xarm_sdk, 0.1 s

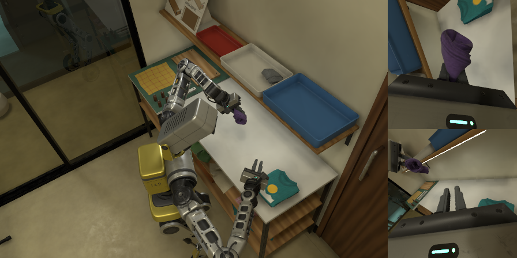R 399 -85 1094, 47 87 -16, 83 -50 -26, 12. L 391 173 1157, 59 -11 -80, -77 20 -60, 13. Base. Camera 88 -870 2331, 4 65 -76, 98 -18 -11
right.set_servo_cartesian([398.7, -85.3, 1093.8, -122.2, -72.4, 2.5])
right.set_gripper_position(96)
left.set_servo_cartesian([391.4, 172.8, 1157.4, -143.0, 1.9, -102.9])
left.set_gripper_position(97)
base.move(0.0, 0.0, 0.0)

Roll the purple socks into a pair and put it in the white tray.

right.set_servo_cartesian([398.9, -85.2, 1093.7, -122.3, -72.4, 2.6])
left.set_servo_cartesian([374.4, 216.3, 1181.5, -143.9, 4.9, -98.7])
left.set_gripper_position(50)
